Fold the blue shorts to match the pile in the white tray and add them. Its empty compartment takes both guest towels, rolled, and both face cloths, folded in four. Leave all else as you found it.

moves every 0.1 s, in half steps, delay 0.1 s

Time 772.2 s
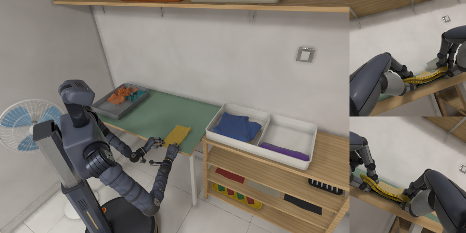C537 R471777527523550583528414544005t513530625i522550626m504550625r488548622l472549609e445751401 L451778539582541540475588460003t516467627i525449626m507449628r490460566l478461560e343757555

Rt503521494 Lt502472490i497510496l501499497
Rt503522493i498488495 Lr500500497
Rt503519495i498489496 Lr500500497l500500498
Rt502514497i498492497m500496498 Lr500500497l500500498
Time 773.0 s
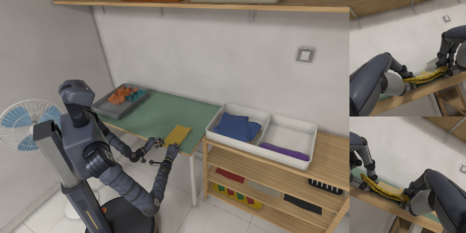C537 R471777527523550583528414544005t514531625i522551626m504549626r488547622l472549609e445751401 L451778539582541540475588460001t516466626i525450626m509449627r490460559l479460554e343757555

Ll500499498
R502502501 Lr500499499l500499498
hold
Lr499499499
Lr499499499
hold
L503498502r500499499
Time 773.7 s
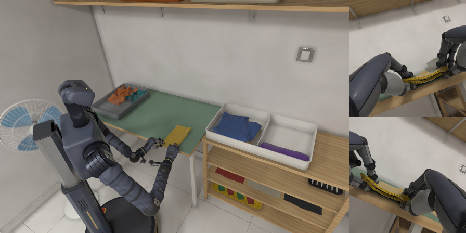C537 R471777527523550583528414544005t514531625i522551626m504550626r488547622l472549609e445751401 L451778539582541540475588460001t516466626i525450626m509449627r490458556l478458551e343757555

R502500501 L503496502
R500498500
R500496500 L502494504
R500496500501500498500 L502492504
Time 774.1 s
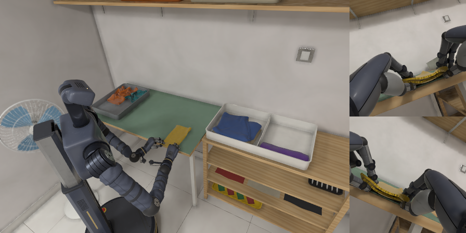C537 R471777527523550583528414544005t514531625i522551626m504550626r488547622l472549609e445751401 L451777539582542540475588460002t516467627i525450626m509450627r490457556l478458551e343757556

R501496498t502514496i499491497m501495498 L503492502
R501496498 L503494502
R500494500 L500496500t501476492i497508497m497511494
R498494499 L498496499498500499500t500481495i497506498m497509496
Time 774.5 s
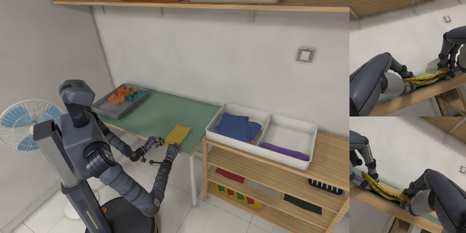C537 R471776527524550583527414543005t514530625i522551626m504549626r488547622l472549609e445751400 L451776539582541540475588460001t516466626i525450626m509450627r490457556l478458551e343756556

R498494499 L498496499t500483495i498505498m497508496
L500496500
Lr500500501
Ll500500501
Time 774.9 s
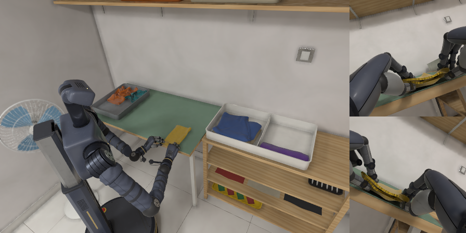C537 R471775527524550583527414543005t514530625i522550626m504549626r488547622l472549609e445751400 L451775539582541540475588460002t515467627i524451625m507450627r490457556l478458551e343756556

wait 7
R498498499
hold
hold
hold
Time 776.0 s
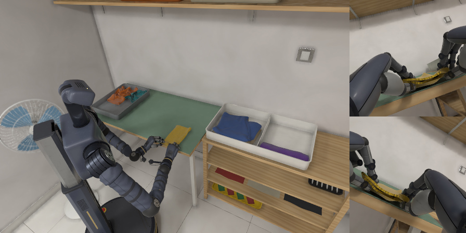C537 R471775527524550584527414543005t514530625i522550626m504549626r488547622l472549609e445751400 L451775539582541540476588460002t515467627i524451625m507450627r490457557l478458552e343756556

R502496501499500502500t502515496 L500496500t501481494i498505498
R502490504497500500500 L502490501499500502500r500500499
R505484506496500502500 L502484504498500503500l501500499
R506482509495500504500 L504480505496502502500
R506480509495500504500 L504482508496502502500
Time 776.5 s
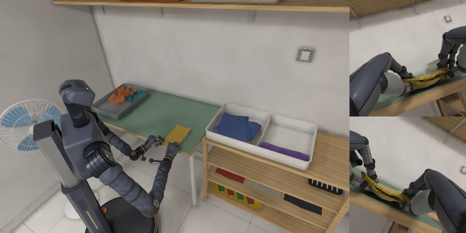C537 R472773528523552582528415545005t514530625i522550626m504549626r488547622l472549609e444752400 L452773540581543539474587459002t515467626i524451625m507450627r490457556l478458551e342756557

R506482509496500502500 L504482508496500502500
R507480510496500502500 L504480508495500504500
R507480510495500504500 L505480506495500504500
R506482509495500504500e494506508 L505480506496500502500
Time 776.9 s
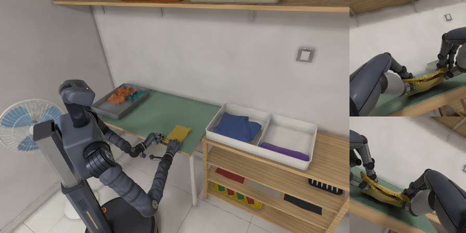C537 R473769530522555581530417548005t514530625i522550626m504549626r488547622l472549609e442753401 L452769541581545538472585456002t515467626i524451625m507450627r490457556l478458551e342755559

R506480509496500502500e515492506 L506482509496500502500
R507478510496500502500e534478505 L506482509495500504500
R507480510495498504500e548466505 L506482509495500504500
R507482510495498504500e553462506 L507480510495498504500
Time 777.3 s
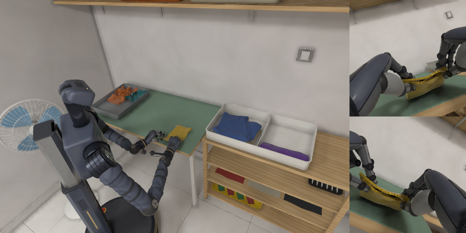C537 R474765532520558579532420551005t514530625i522550626m504549626r488547622l472549609e447750403 L454765543580549536470583453002t515467626i524451625m507450627r490457556l478458551e342753561

R507484510495500504500i498492497 L507482510496498505500
R507484510495500504500 L507482510495500504500
R509482511495500504500 L506482512495500504500
R508482513495500504500 L506482512496500502500
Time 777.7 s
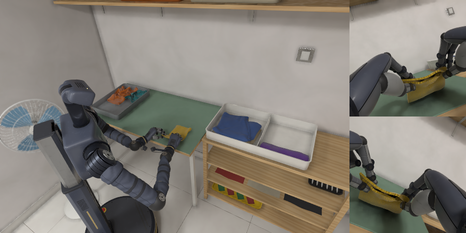C537 R476761534518562577534423554005t513530625i521550626m504549626r488547622l472549609e456743405 L455761545578553534468580449002t515467626i524452625m507450627r490457556l478458551e343753562

R506482512495500504500 L506482512496500502500
R506482512495498504500 L508482513495498504500
R507482510495498504500 L508482513495498504500e511490513
R509486509496500502500 L507486510496500502500
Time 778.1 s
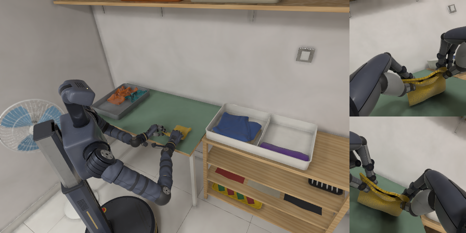C537 R477757537516565574536426557005t513530625i521550626m504549626r488547622l472549609e462736408 L457757548576556533467577446002t515467626i524452625m507450627r490457556l478458551e345751564

R505492506496500502500 L504492508498500503500
R500496503 L502496504
hold
hold
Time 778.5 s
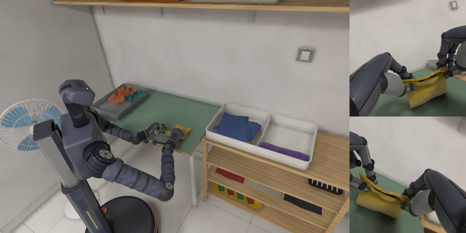C537 R478756538515567573537428559005t513530625i521550626m504548626r488547622l472549609e464733409 L458756550575557532465576445001t515467626i524452625m507450627r490457556l478458551e345750565

hold
hold
R502494504496500502500 L500496503496500502500
R506490509493500507500 L504492505491500506500
R509486511489500509500t503517496i499491497 L506486509486498509500
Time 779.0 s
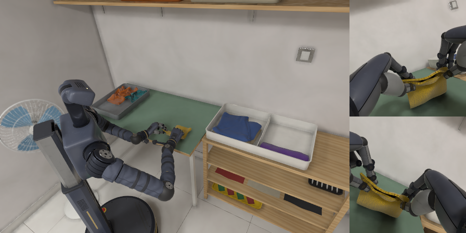C537 R479755538514568572537429560005t513530625i521550626m504548626r488547622l472549609e467730410 L458755550575559531465575444001t515468626i524452625m507450627r490457556l478458551e346750566

R509486514485498511500t503516496i499492497 L507484510485498511500
R511482513482498511500t503517495 L509482511483500513500
R512482511482498511500t503519495i499490496m500495498 L509482511483500513500
R510482510483498513500t503521494i499489496 L509482511483498513500
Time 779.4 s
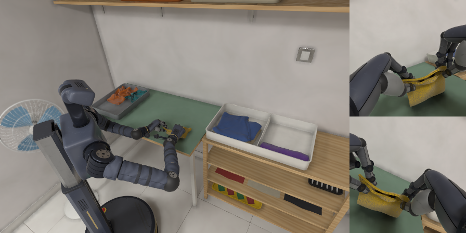C537 R480753541508576565542438567005t513530626i521550626m504548626r488547622l472549609e473719414 L459753551570567525460566436001t515468626i524452625m507450627r490457556l478458551e348749567

R510482510482498514500t503523493i499488495m500495497 L510482510482498511500
R510482510481500513500t504526492i498488495m501494497 L509482511482498511500
R509482509482500511500t504528491i497488495m501493497 L511484513483500513500
R508482506483502513500 L512482514485504514500
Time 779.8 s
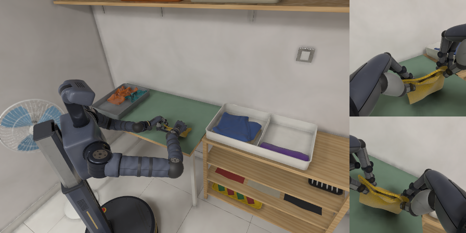C537 R482749543499585553547453575004t513529626i521548625m504547625r488547622l472549609e479698422 L462749554562577515455551427001t514468626i523452625m507451627r490457556l478458551e354747569

R511480505485506514500e505424531 L513482512485506514500e522476524
R512480504486510512500m500494497e502426531 L515482513485508514500t502479494i499504498m499508496
R513482502486510512500e496430529 L518482513486510512500e514486515
R512484501485510514500t505526492i503490496m500495497 L519482511486510512500t502477493i499505498m498508496e523476516
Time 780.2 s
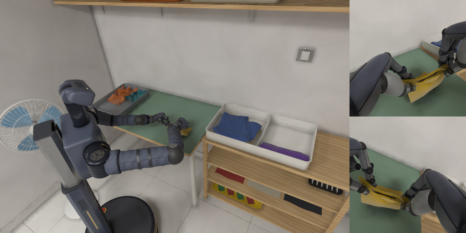C537 R485746543493589544555466577004t511529626i517548624m504547625r488547622l472549609e480683428 L465746556554584504446538425001t514468627i524453625m508451626r490457556l478458551e358743573

R514482498485510511500t506528491i502489495 L520482507486510512500t501479495i499503499m498507497
R514484495487510511500t505526492i501490496 L518484503488510513500t502477493i498504498m498508496
R512484494490510510500t505525493i499492497m501496498 L517482497490510510500t502479495i498503499m499507497
R512484487494510508500t505518495i501495498m501497499 L514482491494510508500t502479494m499507496
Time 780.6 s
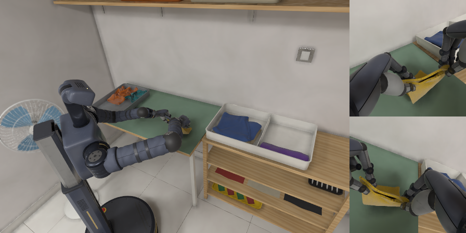C537 R487743543488592537562478575004t511528626i519547624m503547625r488547622l472549609e478673432 L468743557547588493439527426001t514468627i524452625m507451627r490457556l478458551e363738576

R511486478496510505500 L515486483498512506500
R510486470498512503500 L515486479500512503500i499505498
R509486464499512504500i500495498 L516488475500512503500
R505488459499512504500 L517486470500512503500
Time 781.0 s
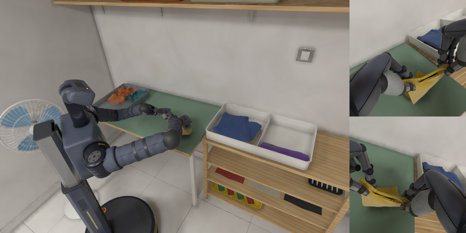C537 R489740538487593535569483570005t511527626i520547624m504547625r488547622l472549609e478669429 L471740554542590487432522430001t514467627i524451625m507450626r490457556l478458551e368736576

R506490457500512503500 L516488467500512503500
R504490464500508503500e502492467 L511490471500510503500
R503494472499506502500e500492476 L508494479499506502500
Re500494490 L504496488
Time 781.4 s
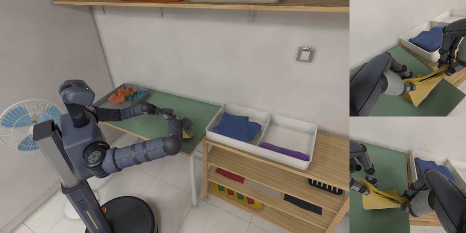C537 R491737529488592537575485564004t511528626i521546624m504547625r488547622l472549609e479668420 L474737546539591483425520437001t515467627i524451625m507450626r490457556l478458551e374735575

R500500497
L500500500
hold
hold
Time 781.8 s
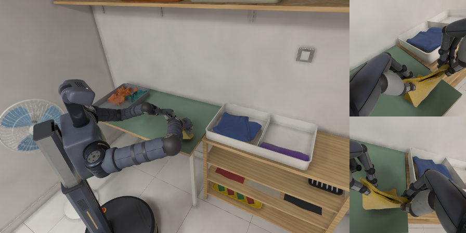C537 R491737528488592536576485563004t511528626i521546624m504547625r488547622l472549609e479668420 L475737546539591483425520437001t515467627i524451625m507450626r490457556l478458551e374735574

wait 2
R500494500 L500494500
R500484500e500484500 L500484500e500480503
R500470500e500470500 L500470500e499466504
R498460499e500460500 L497460500e499460502
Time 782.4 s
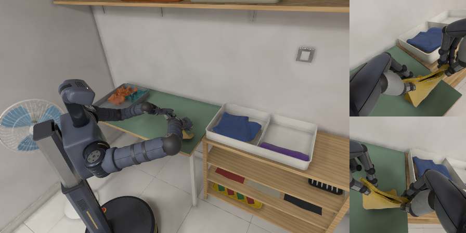C537 R491735528488592536576485563004t511528626i521546624m504547625r488547622l472549609e479666420 L475735546539591483425520437001t515467627i524451625m507450626r490457556l478458551e374734575

R498452499e498454499 L497452500e503458500
R500450500e500452497 L500450500e504456501
R500456500e498456499 L500456500e503458500
R500460500e500460500 L500460500e500460500
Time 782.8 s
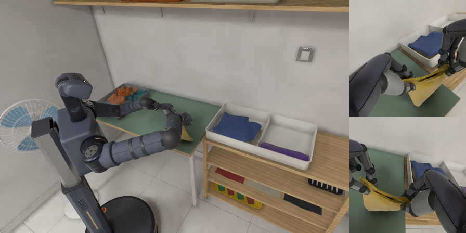C537 R491724528488592536576485563004t511528626i521547624m504547625r488547622l472549609e479654419 L475724546539591483425520437001t515467627i524451625m507450626r490457556l478458551e375722575

R500458500t505519496e501460498 L500460500e500458500
R500458500e501458498 L500458500e500458500
R500458500e500456500 L500456500e500458500
R498456499502500501500e500456500 L500456500e500458500
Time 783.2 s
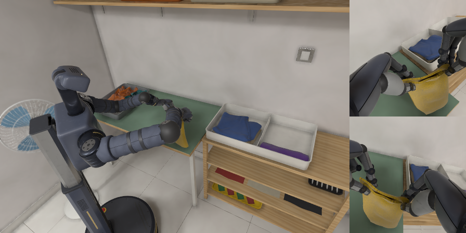C537 R491715528488592536576485563004t511528626i521547624m504547626r488547622l472549609e479645420 L475715546539591483425520437001t515467627i524451625m507450626r490457556l478458551e375713575

R500456500e500456497 L500458500e500458500
R500458500e500458500 L498458499e500458500
R500460500e500458500 L498458499e500458500
R498460499e500460500 L500460500e500458500
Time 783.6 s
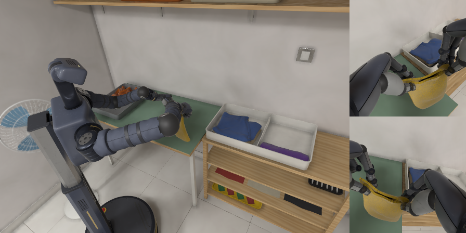C537 R491707528488592537576485563004t511528626i521547624m504547626r488547622l472549609e479638419 L475707546539591483425520437001t515467627i524451625m507450626r490457556l478458551e375706575

R498460499e500460500 L500460500e500460500
R500460500e500460500 L500460500e500460500
R500458500e500460500 L500458500e500460500
R500460500e500460500 L500460500e500460500
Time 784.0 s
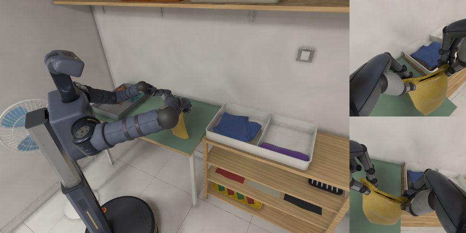C537 R491698528488592537576485563004t511528626i521547625m504547626r488547622l472549609e479630419 L475698546539591483425520437001t515467627i524451625m507450626r490457556l478458551e375697575

R500466500e502464501 L500466500e498462499
R500476500e502472501 L500476500e494466498
R500488500
L498498499
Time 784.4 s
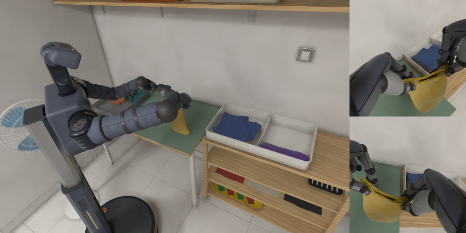C537 R491691528488592537576485563004t511528626i521547625m504547626r488547622l472549609e479621420 L475691546539591483425520437001t515467627i524451625m507450626r490457556l478458551e374688575

hold
hold
hold
L500498500
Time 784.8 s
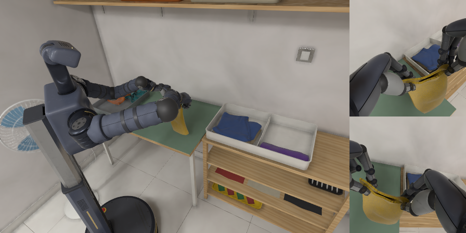C537 R491691528488592537576485563004t511528626i521547625m504547626r488547622l472549609e479622420 L475691546539591483425520437001t515467627i524451625m507450626r490457556l478458551e374689575

R498498499
hold
hold
hold
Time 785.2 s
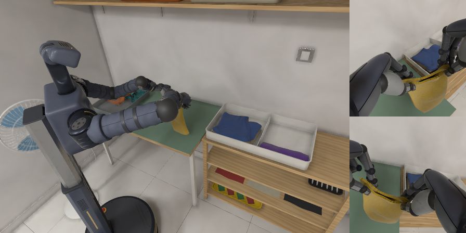C537 R491691528488592537576485563004t511528626i521547625m504547626r488547622l472549609e479622419 L475691546539591483425520437001t515467627i524451625m507450626r490457556l478458551e374689575

hold
hold
hold
hold
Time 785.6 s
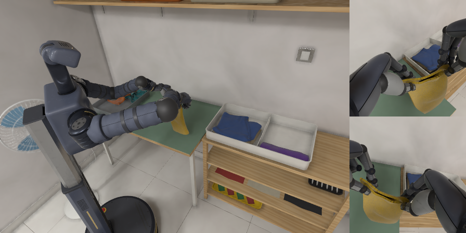C537 R491691528488592537576485563004t511528626i521547625m504547626r488547622l472549609e479622419 L475691546539591483425520437001t515467627i524451625m507450626r490457556l478458551e374689575

hold
hold
hold
hold
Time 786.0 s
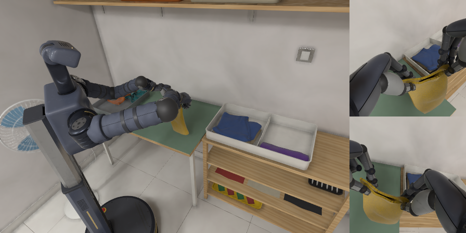C537 R491691528488592537576485563004t511528626i521547625m504547626r488547622l472549609e479622419 L475691546539591483425520437001t515467627i524451625m507450626r490457556l478458551e374689575

hold
hold
hold
hold
